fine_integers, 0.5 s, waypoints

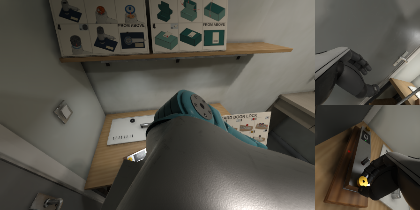R 58 -478 911, 0 0 -100, 94 34 0, 16, tips 14 30 124, 24 64 125, 6 60 124. L 117 267 950, 34 -92 -18, -94 -35 -1, 38, tips 15 -20 124, 21 -74 125, 4 -74 125. Base. Head -76 40. Camera 43 -82 1555, 19 -74 -65, -97 -25 0
5812,-47798,91093,-18053,-25704,61,1644,1423,3042,12375,2432,6390,12545,607,5982,12384,11687,26711,94976,16154,-11320,13569,3836,1545,-2016,12402,2069,-7350,12525,400,-7354,12516,0,0,0,-13209,7066

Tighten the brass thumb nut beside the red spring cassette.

5585,-47798,91184,-26149,-17588,-12,182,1702,4047,12086,2325,5676,12355,607,5892,12408,11710,26711,95003,16152,-11320,13570,3864,1549,-1948,12422,2066,-7368,12528,394,-7384,12524,1,-12,-2,-13203,7066
